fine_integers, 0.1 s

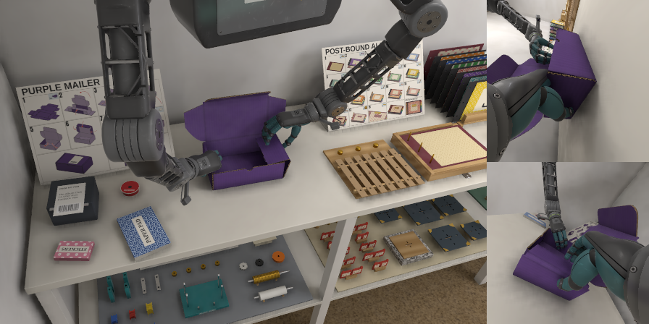R 108 -167 80, 12 45 -89, 23 86 46, 48, tips 15 14 124, 21 77 126, 4 78 125, -12 78 122. L 153 54 23, 67 -24 -70, 10 97 -23, 7, tips 12 -37 123, 21 -57 124, 4 -61 124, -13 -65 122. Base. Camera -752 426 908, 66 -36 -66, -46 -89 3
10821,-16734,7964,3882,29696,7249,4834,1532,1438,12441,2125,7715,12577,427,7828,12529,-1232,7831,12160,15260,5371,2346,44,23737,-3286,700,1241,-3713,12316,2082,-5694,12405,412,-6133,12412,-1259,-6510,12167,0,0,0

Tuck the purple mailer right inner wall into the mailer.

11015,-15965,7404,3993,29929,5917,4625,1442,1575,12438,2123,7728,12578,423,7901,12524,-1235,7814,12157,15411,5714,1346,268,23161,-3231,0,1593,-4365,12156,2079,-5626,12386,422,-6035,12330,-1255,-6364,12133,-1,0,2
